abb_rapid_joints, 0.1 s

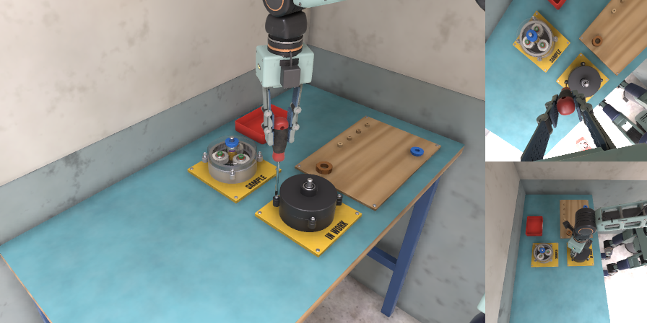R joints -45 35 -44 86 26 69 29, 548 137 1098, 0 1 -100, -55 -84 -1, 31. Torso joints 417. Base. Camera 83 720 1583, 56 -57 -60, -72 -70 -1
MoveAbsJ [-44.5,35.2,-44.4,85.9,25.9,69.3,29.4], vmax, fine, tool0;
g_MoveTo 30.7;
Set_torso [417.1];
Set_base [0.0,0.0,0.0];

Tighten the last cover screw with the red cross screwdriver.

MoveAbsJ [-40.0,33.2,-37.2,85.7,21.4,68.1,4.3], vmax, fine, tool0;
g_MoveTo 0.0;
